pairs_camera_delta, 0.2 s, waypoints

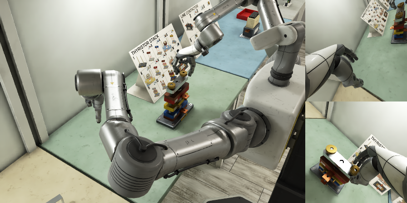R 146 -138 1409, -1 79 62, -93 -24 29, 43, tips 14 21 134, 26 80 135, 6 80 135, -11 43 72. L -198 37 1089, 0 79 62, 25 60 -76, 69, tips 12 -8 134, 26 -93 136, 7 -93 135, -11 -44 71. Base. Camera 987, 0 -79 -62

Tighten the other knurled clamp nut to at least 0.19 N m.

R: position x=+0 y=+0 z=+0 rotation rx=+0.0 ry=+2.3 rz=+1.6 grip=-12 thumb thumb_x=+1 thumb_y=+7 thumb_z=+0 index index_x=+0 index_y=-6 index_z=+0 middle middle_x=+0 middle_y=-6 middle_z=+0 ring ring_x=+0 ring_y=+0 ring_z=-1 | L: position x=+0 y=+1 z=+0 grip=-1 thumb thumb_x=+0 thumb_y=+0 thumb_z=+0 index index_x=+0 index_y=+0 index_z=+0 middle middle_x=+0 middle_y=+0 middle_z=+0 ring ring_x=+0 ring_y=+0 ring_z=+0 | base forward=+0 left=+0 turn_left=+0.0
